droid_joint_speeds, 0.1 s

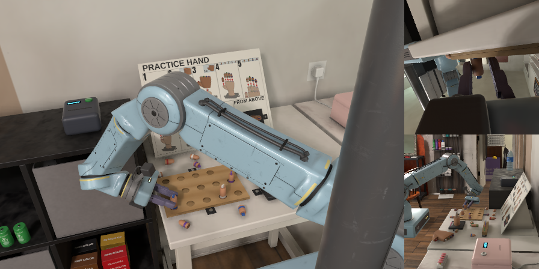R joints -43 64 3 78 -67 126 -57, 422 272 30, -35 -84 -42, 92 -38 -1, 27. Torso joints 471. Base. Camera -216 359 608, 83 -23 -51, -28 -96 -3

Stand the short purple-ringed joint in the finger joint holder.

[-0.03, -0.02, -0.02, -0.05, -0.04, 0.10, -0.09, 0.63, 0.001, 0.000, 0.000, 0.00]
